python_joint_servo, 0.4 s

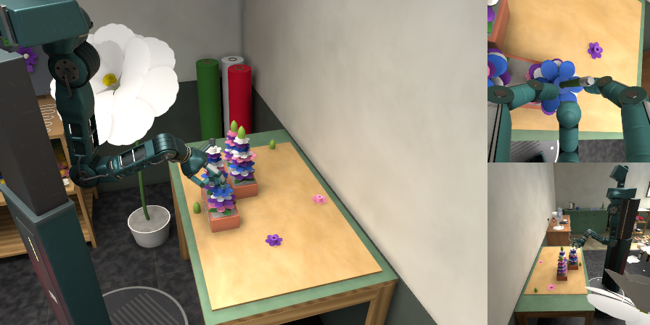R joints 49 -13 130 37 -83 81, 352 -225 928, 35 -50 -79, -75 -66 8, 32, tips 0 -22 144, 26 15 153, 19 -11 99. Torso joints 737. Base. Camera -376 -1027 1731, 61 57 -55, 68 -74 -1
arm.servo_j([0.851, -0.226, 2.261, 0.641, -1.449, 1.419])
arm.gripper.move(0.032)
arm.move_thumb(0.000, -0.022, 0.144)
arm.move_index(0.026, 0.015, 0.153)
arm.move_middle(0.019, -0.011, 0.099)
torso.move(0.737)
base.move(0.000, 0.000, 0.000)

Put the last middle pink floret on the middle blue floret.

arm.servo_j([0.774, -0.047, 2.486, 0.603, -1.751, 1.688])
arm.move_thumb(0.000, -0.023, 0.144)
arm.move_middle(0.019, -0.010, 0.099)
